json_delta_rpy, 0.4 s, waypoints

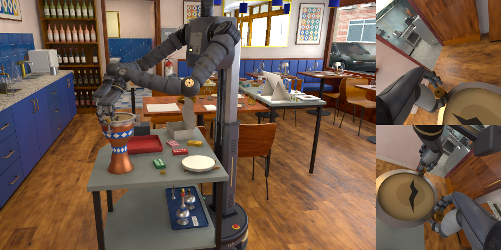R 621 -41 296, 0 0 -100, 79 61 0, 28, tips 16 25 123, 24 67 124, 6 70 125, -9 40 61, -21 40 55. L 653 132 297, 1 0 -100, -89 -47 -1, 31, tips 15 -23 124, 24 -71 126, 6 -68 125, -9 -39 59, -22 -41 53. Base. Camera 922 1419 666, -45 -84 -30, -88 47 0

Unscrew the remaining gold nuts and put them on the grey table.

{"right": {"position": {"x": 0.8, "y": -0.4, "z": -0.1}, "rotation": {"roll": 0.0, "pitch": -0.2, "yaw": -30.9}, "grip": 0.25, "thumb": {"thumb_x": -1.0, "thumb_y": 3.0, "thumb_z": 1.0}, "index": {"index_x": 0.0, "index_y": -2.0, "index_z": 1.0}, "middle": {"middle_x": 0.0, "middle_y": -0.1, "middle_z": -0.1}, "ring": {"ring_x": -1.0, "ring_y": 0.0, "ring_z": 6.0}, "little": {"little_x": 0.0, "little_y": -1.0, "little_z": 5.0}}, "left": {"position": {"x": 0.1, "y": 0.1, "z": -0.3}, "rotation": {"roll": -0.2, "pitch": 0.5, "yaw": -6.8}, "grip": 0.28, "thumb": {"thumb_x": -0.1, "thumb_y": -0.4, "thumb_z": 0.6}, "index": {"index_x": 0.0, "index_y": 3.2, "index_z": -1.2}, "middle": {"middle_x": 0.0, "middle_y": 1.8, "middle_z": 0.0}, "ring": {"ring_x": -1.0, "ring_y": -1.0, "ring_z": 7.0}, "little": {"little_x": 0.0, "little_y": 1.0, "little_z": 6.0}}, "base": {"forward": 0.1, "left": 0.0, "turn_left": 0.0}}
